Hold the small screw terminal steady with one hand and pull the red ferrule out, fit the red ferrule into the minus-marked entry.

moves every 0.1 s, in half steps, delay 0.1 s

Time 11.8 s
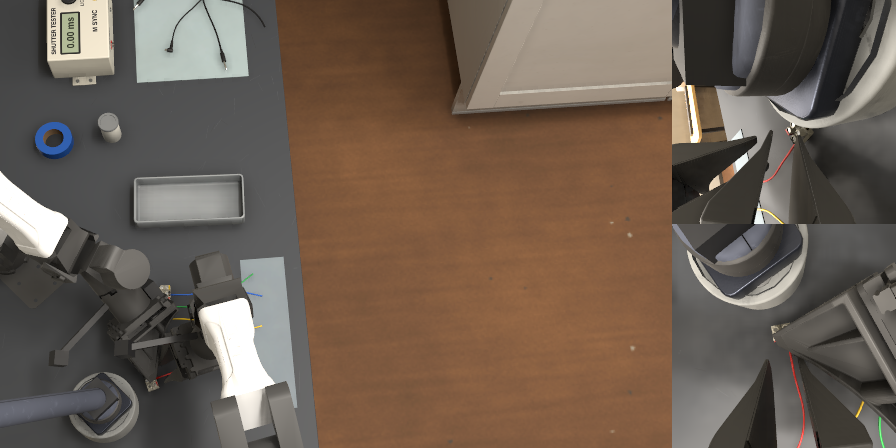C569 R461875326464592485453496588030 L457881327554558439459581541030

R512460513 L481448520501502499500
R511464509 L481448517
R510470508503500500500 L484450515
R510476508 L487452512
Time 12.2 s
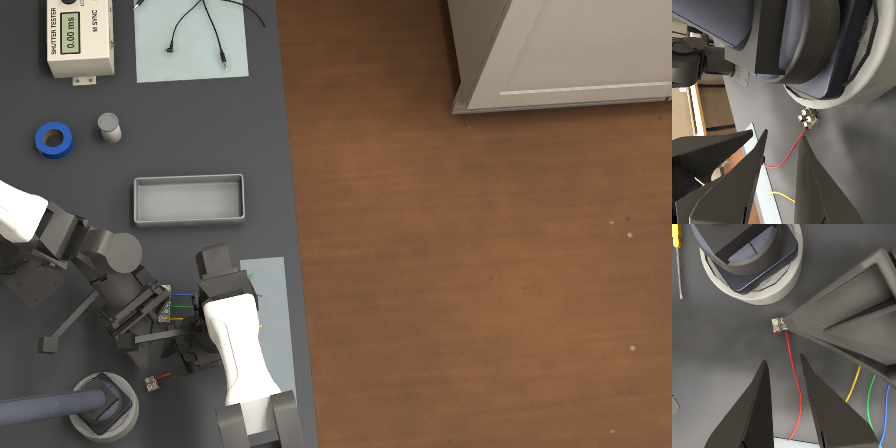C569 R463870328464592486453495588030 L453873330553559440459581543030

R508482506 L488458511
R505486506 L491468508
L495478507
hold
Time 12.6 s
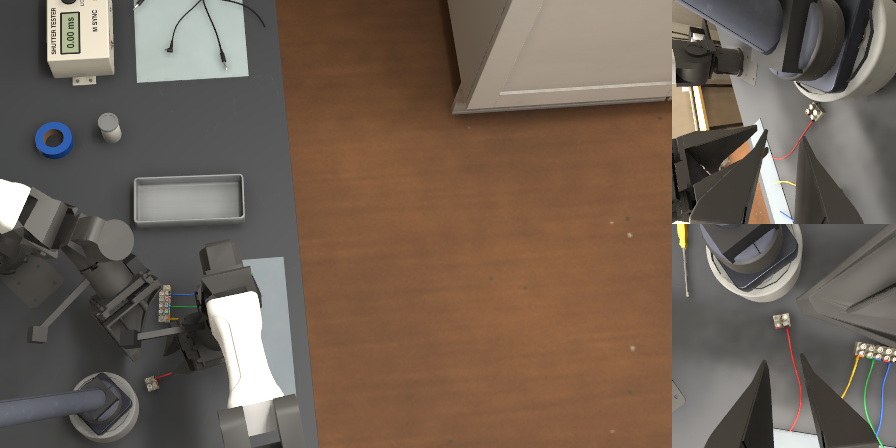C569 R464868328464592485453496588030 L451868332553559440459581543030

hold
hold
hold
hold
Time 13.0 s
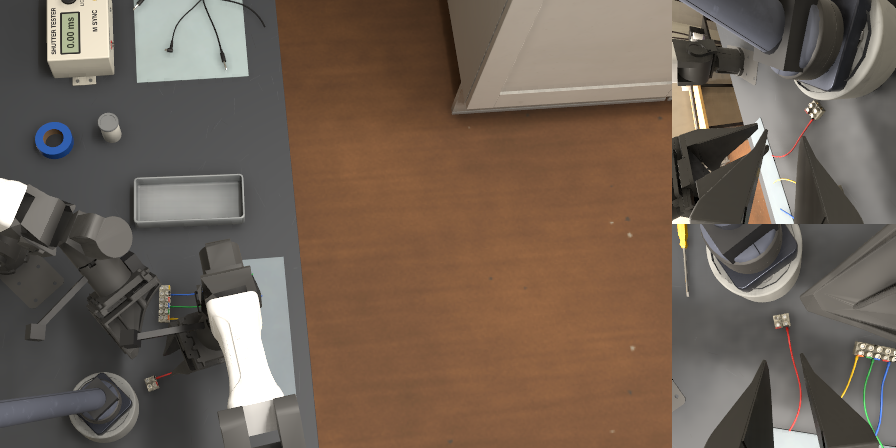C569 R464868328464592486453496588030 L451868332553559440459581543030

hold
hold
hold
hold
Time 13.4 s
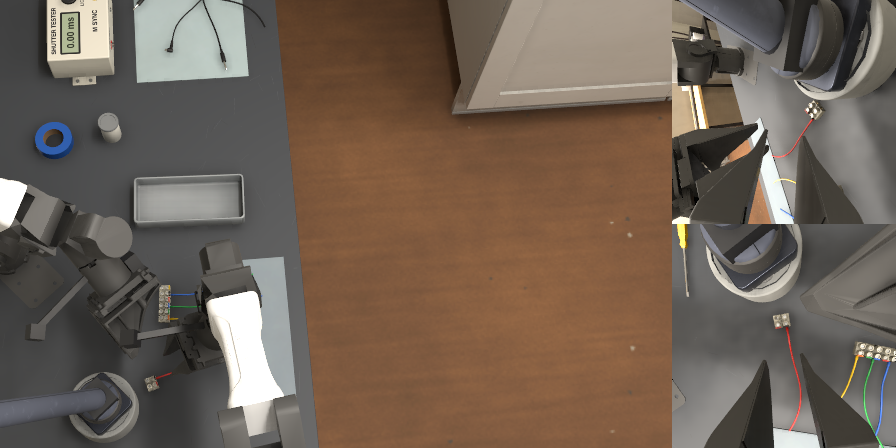C569 R464868328464592486453496588030 L451868332553559440459581543030

hold
hold
hold
hold
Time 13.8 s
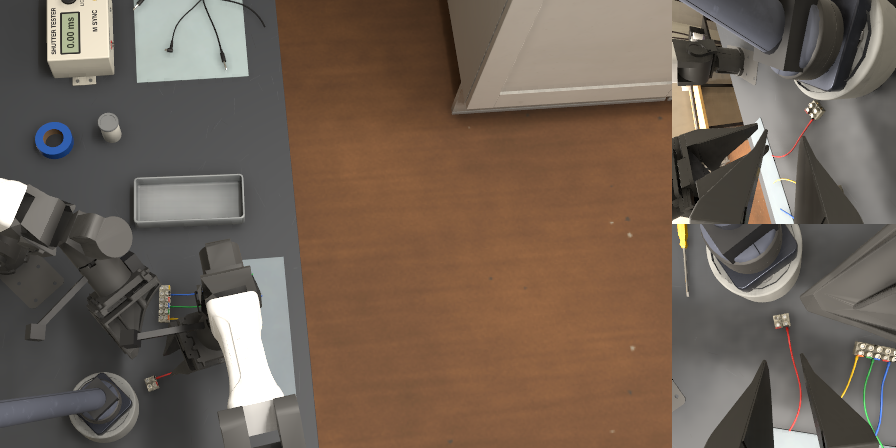C569 R464868328464592486453496588030 L451868332553559440459581543030

done
